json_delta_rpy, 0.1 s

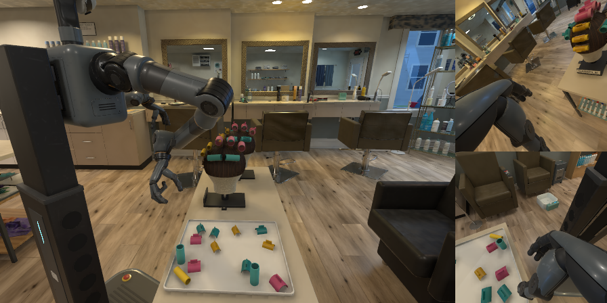R 146 -296 166, 15 -58 -80, -90 26 -36, 54, tips 17 12 123, 27 82 124, 6 82 124, -13 40 66. L 506 128 332, 0 0 -100, -100 0 0, 96, tips 17 13 122, 29 -106 123, 6 -107 125, -18 -107 121. Base. Camera -381 -857 568, 82 49 -30, 51 -86 -1

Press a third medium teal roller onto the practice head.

{"right": {"position": {"x": -16.3, "y": -12.1, "z": -8.2}, "rotation": {"roll": -2.4, "pitch": 3.1, "yaw": 0.3}}}
